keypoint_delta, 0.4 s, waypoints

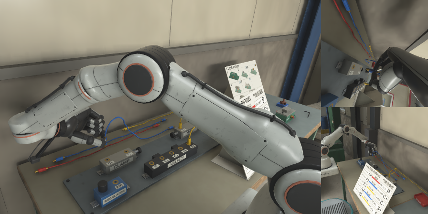R -175 485 738, 85 49 18, -22 1 98, 0, tips 25 53 153, 26 81 155, 8 57 91, -14 61 80, -31 59 73. Base. Camera 627, 2 42 91, 100 -5 0

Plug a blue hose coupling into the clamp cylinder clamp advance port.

R499545495511477504511475504t503520490i504481489m500500500r500500500l501499500 B500500500
